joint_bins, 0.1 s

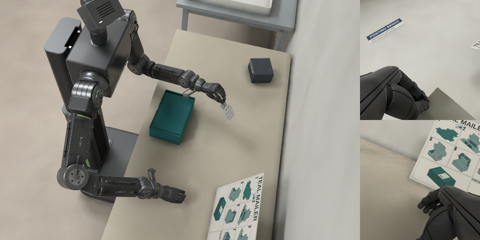R joints 9 71 -45 99 43 -11 52, 466 -339 832, 15 37 -92, 99 -4 15, 61, tips 12 2 105, 17 76 105, 3 76 105, -10 77 102, -23 78 90. L joints 4 7 -16 108 16 -13 -9, 576 76 1004, 82 -27 -51, -47 20 -86, 0, tips 14 -36 103, 17 -42 105, 4 -42 105, -9 -36 100, -23 -40 92. Torso joints 784. Base. Camera 548 -941 2373, -8 53 -84, 97 24 6

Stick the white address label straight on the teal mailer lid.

128 128 128 128 128 128 128 194 128 128 128 128 128 128 128 128 128 128 128 128 128 128 128 128 128 128 128 128 128 128 1 127 128 129 127 129 128 128 128 128 128 128 128 128 128 128 128 128 128 128
